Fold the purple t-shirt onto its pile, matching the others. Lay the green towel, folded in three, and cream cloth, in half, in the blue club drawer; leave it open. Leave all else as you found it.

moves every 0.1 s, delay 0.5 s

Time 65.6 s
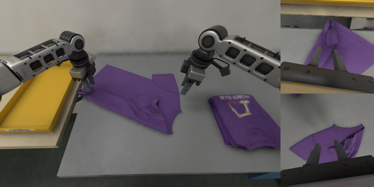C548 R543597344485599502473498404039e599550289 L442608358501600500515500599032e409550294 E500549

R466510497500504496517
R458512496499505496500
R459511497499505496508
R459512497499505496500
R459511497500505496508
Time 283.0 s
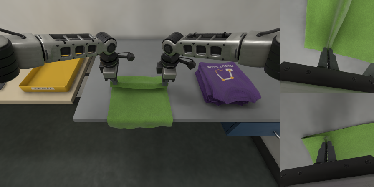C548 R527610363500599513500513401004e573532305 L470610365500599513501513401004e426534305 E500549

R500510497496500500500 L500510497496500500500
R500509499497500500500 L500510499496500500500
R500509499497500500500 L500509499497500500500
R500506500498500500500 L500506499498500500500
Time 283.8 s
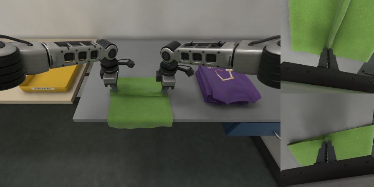C548 R527617357500600502501502400004e572537305 L469617360500600502501502400004e428538304 E500549

R500503494499501500533 L500504495500500500534
R500503490 L500503491
R501500490e507493499 L500500490
R500493493502500500500e509490499 L500493493501500500500
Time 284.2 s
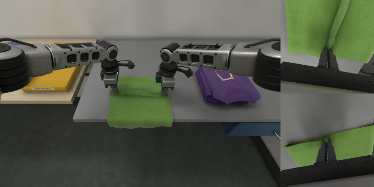C548 R527618357500600500501500400004e571538305 L469618359500600500501500400004e429539305 E500549

R500488497504500500500e510489499 L500488497503500500500
R500485498504500500500 L501485498504500500500
R500484499504500500503 L500484498504500500503
R499484499504500500500 L500484499505500500500
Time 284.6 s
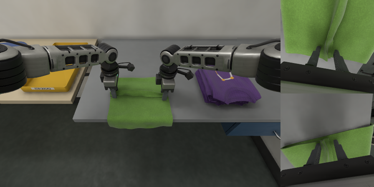C548 R527619353500600500500500400037e573537305 L469619356500600500501500400038e426539304 E500549

R500485499504500500500 L500486499504500500500
R500491499 L500492499
hold
L500500500500500500500
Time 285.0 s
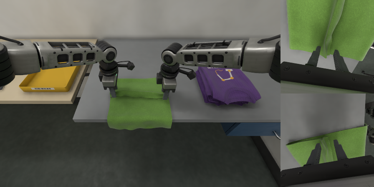C548 R527614352500600505500505400037e576534304 L469614355500600505501505400040e423536303 E500549

hold
hold
hold
hold
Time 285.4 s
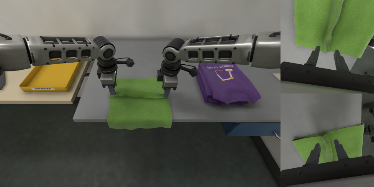C548 R527609352500600509500509400040e579530304 L469610355500600509501509400041e419533303 E500549

hold
hold
hold
hold
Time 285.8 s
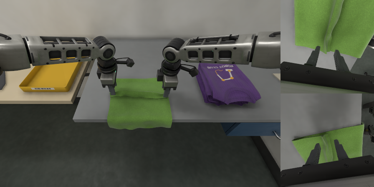C548 R527609352500600509500509400040e579530304 L469610355500600509501509400041e419532303 E500549

R500498497502493499500 L501498497502500500500
R500495495504485497503 L501496493504500500500
R501494494504482496500 L500495492505500500500e489490496
R500494494503482496500 L500495492505500500503
R500494494503482497500 L501495492505500500500
R500494494503482497500e506491498 L500495492505500500500
R500495494504482496500e505491498 L500495492505500500500
R500494494504482496504e505492498 L501495492505500500503
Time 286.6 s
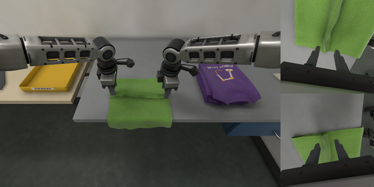C548 R527608350501599512511512401043e581529303 L470609353500599512501512401041e417532302 E500549

R500495494503482496500e506492497 L501495491504500500500
R500495494503482497500 L501495491504500500500
R500494494503482497500 L500495491504500500500
R499493494503482496500 L501494492505500500503
